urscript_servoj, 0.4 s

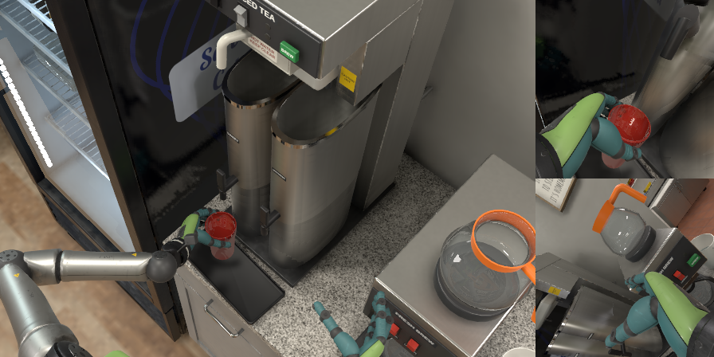R joints 69 33 -24 141 38 -98 142, 462 -102 1393, 57 82 0, 81 -57 -18, 96, tips 15 -12 123, 21 106 124, 4 106 125, -13 107 122, -28 104 102. L joints 23 69 -43 124 2 -61 143, 556 329 994, 70 -40 -59, -52 -85 -5, 69, tips 16 -1 125, 20 -86 126, 5 -84 126, -12 -83 122, -28 -85 109. Camera 47 -262 2442, 41 35 -84, 67 -74 2
servoj([1.2036, 0.5733, -0.4141, 2.4568, 0.6550, -1.7075, 2.4778]) # right
rq_move(0) # right
set_thumb([0.015, -0.012, 0.123]) # right
set_index([0.021, 0.106, 0.124]) # right
set_middle([0.004, 0.106, 0.125]) # right
set_ring([-0.013, 0.107, 0.122]) # right
set_little([-0.028, 0.104, 0.102]) # right
servoj([0.4029, 1.2103, -0.7456, 2.1642, 0.0369, -1.0575, 2.4885]) # left
rq_move(72) # left
set_thumb([0.016, -0.001, 0.125]) # left
set_index([0.020, -0.086, 0.126]) # left
set_middle([0.005, -0.084, 0.126]) # left
set_ring([-0.012, -0.083, 0.122]) # left
set_little([-0.028, -0.085, 0.109]) # left

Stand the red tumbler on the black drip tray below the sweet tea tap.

servoj([0.4030, 1.2046, -0.7485, 2.1585, 0.0380, -1.0571, 2.4863]) # left
rq_move(60) # left
set_thumb([0.017, 0.002, 0.125]) # left
set_index([0.020, -0.089, 0.126]) # left
set_middle([0.005, -0.085, 0.126]) # left
set_ring([-0.012, -0.085, 0.122]) # left
set_little([-0.028, -0.087, 0.109]) # left
